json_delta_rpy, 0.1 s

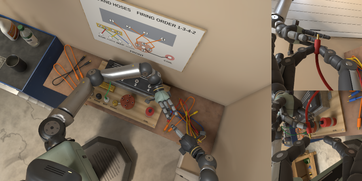R 586 -59 284, -1 81 -59, 25 -57 -78, 26, tips 0 -23 145, 23 99 133, 0 21 147, -23 102 130. L 596 12 271, -22 -97 -10, 0 10 -99, 6, tips 0 13 144, 23 -84 142, 0 -10 147, -23 -79 145. Base. Camera 359 -40 1309, 15 25 -96, 85 -53 0

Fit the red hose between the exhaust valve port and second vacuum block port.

{"right": {"position": {"x": 2.5, "y": -8.2, "z": -9.2}, "rotation": {"roll": -1.2, "pitch": 6.5, "yaw": -7.3}}, "left": {"position": {"x": 7.5, "y": -7.6, "z": 7.0}, "rotation": {"roll": 1.2, "pitch": 4.6, "yaw": 3.1}, "grip": 0.00, "index": {"index_x": 0.0, "index_y": 1.7, "index_z": 1.7}}}
